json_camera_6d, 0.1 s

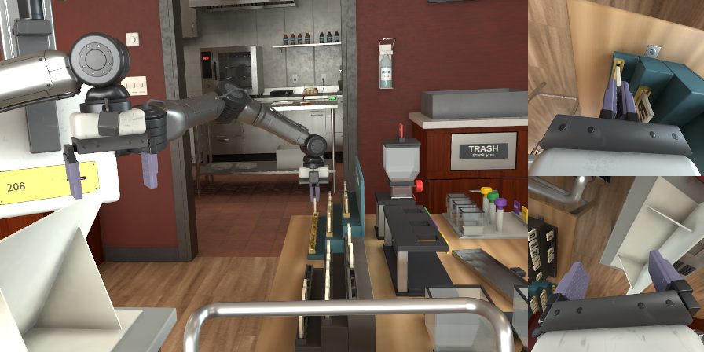R -215 11 777, 5 98 19, -89 13 -45, 94. L 168 70 1785, 5 98 19, 99 -2 -13, 5. Base. Camera 508, -5 -98 -19
{"right": {"position": [-0.215, 0.011, 0.777], "rotation": [0.463, 0.150, -0.873, -0.885, 0.131, -0.447], "gripper": 0.094}, "left": {"position": [0.168, 0.070, 1.785], "rotation": [0.123, -0.196, 0.973, 0.991, -0.025, -0.131], "gripper": 0.005}, "base": [0.000, 0.000, 0.000]}

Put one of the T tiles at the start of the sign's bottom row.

{"right": {"position": [-0.215, 0.011, 0.777], "rotation": [0.463, 0.151, -0.873, -0.885, 0.130, -0.447], "gripper": 0.094}, "left": {"position": [0.169, 0.071, 1.786], "rotation": [0.123, -0.196, 0.973, 0.991, -0.025, -0.130], "gripper": 0.000}, "base": [0.000, 0.000, 0.000]}
